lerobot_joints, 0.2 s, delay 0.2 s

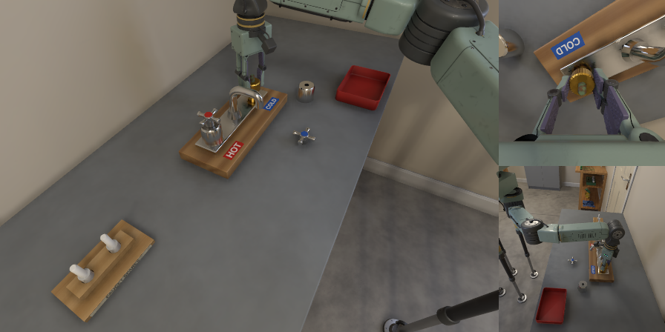R joints 53 99 -88 65 -83 96 -147, 826 -217 842, 0 0 -100, 34 94 0, 39. Torso joints 572. Base. Camera 445 286 1243, 40 -50 -77, -80 -60 -3
{"j1.pos": 52.8, "j2.pos": 98.8, "j3.pos": -87.6, "j4.pos": 65.1, "j5.pos": -82.9, "j6.pos": 95.8, "j7.pos": -147.3, "grip.pos": 32, "t1.pos": 572.2, "forward.pos": 0.0, "left.pos": 0.0, "turn_left.pos": 0.0}

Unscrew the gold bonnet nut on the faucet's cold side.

{"j1.pos": 52.8, "j2.pos": 99.3, "j3.pos": -88.2, "j4.pos": 65.1, "j5.pos": -82.3, "j6.pos": 95.4, "j7.pos": -128.5, "grip.pos": 45, "t1.pos": 572.3, "forward.pos": 0.0, "left.pos": 0.0, "turn_left.pos": 0.0}
